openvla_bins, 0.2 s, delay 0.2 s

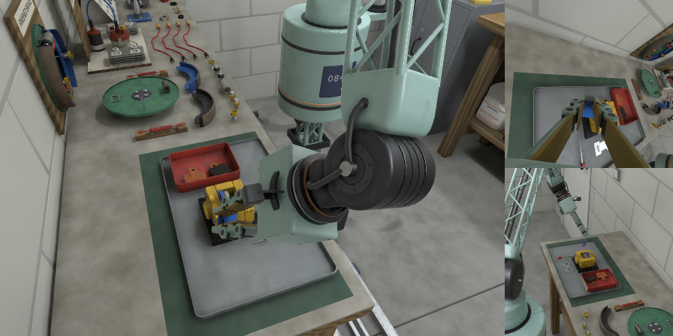R -50 97 629, -55 28 79, 3 -94 35, 21. Base. Camera 637, 1 -74 -68

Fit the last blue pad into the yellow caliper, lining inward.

132 113 135 110 91 130 0 128 128 128
